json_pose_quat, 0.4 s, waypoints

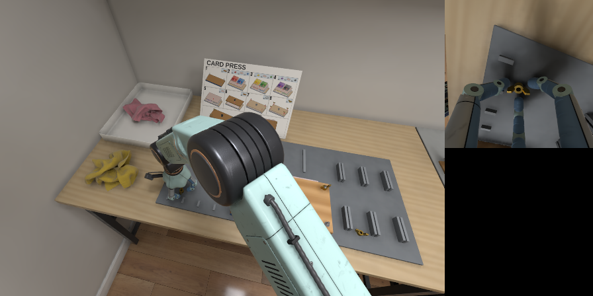R 355 461 24, 0 0 -100, 99 -17 0, 36, tips 0 -26 147, 23 13 147, -23 13 147. Base. Camera 44 227 738, 60 14 -79, 23 -97 0
{"arm": {"position": [0.355, 0.461, 0.024], "rotation": [0.000, -0.765, -0.644, 0.001], "gripper": 0.036, "thumb": [0.000, -0.026, 0.147], "index": [0.023, 0.013, 0.147], "middle": [-0.023, 0.013, 0.147]}, "base": [0.000, 0.000, 0.000]}

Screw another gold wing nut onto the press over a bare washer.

{"arm": {"position": [0.354, 0.461, 0.023], "rotation": [0.001, -0.765, -0.644, 0.001], "gripper": 0.024, "thumb": [0.000, -0.019, 0.147], "index": [0.017, 0.010, 0.147], "middle": [-0.016, 0.009, 0.147]}}
